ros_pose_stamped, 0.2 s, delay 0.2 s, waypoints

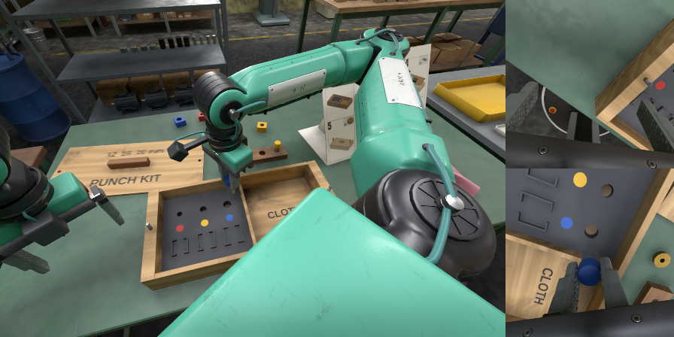R 374 -232 926, 0 0 -100, 100 1 0, 23. L 421 53 967, 0 0 -100, 0 -100 0, 110. Base. Head -44 49. Camera 111 -54 1326, 48 -45 -75, -69 -73 0
right_pose: {position: {x: 0.3740, y: -0.2316, z: 0.9259}, orientation: {x: 0.702, y: 0.712, z: -0.001, w: 0.001}}
right_gripper: {position: 0.0229}
left_pose: {position: {x: 0.4208, y: 0.0530, z: 0.9667}, orientation: {x: -1.000, y: 0.000, z: 0.001, w: 0.001}}
left_gripper: {position: 0.1100}
base: {forward: 0.0000, left: 0.0000, turn_left: 0.000}
head: {pan: -0.759, tilt: 0.851}

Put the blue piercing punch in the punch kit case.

right_pose: {position: {x: 0.3654, y: -0.2102, z: 0.8914}, orientation: {x: 0.703, y: 0.711, z: -0.004, w: -0.004}}
right_gripper: {position: 0.0002}
left_pose: {position: {x: 0.4206, y: 0.0524, z: 0.9668}, orientation: {x: -1.000, y: 0.000, z: 0.001, w: 0.000}}
base: {forward: -0.0002, left: -0.0001, turn_left: 0.000}
head: {pan: -0.757, tilt: 0.850}
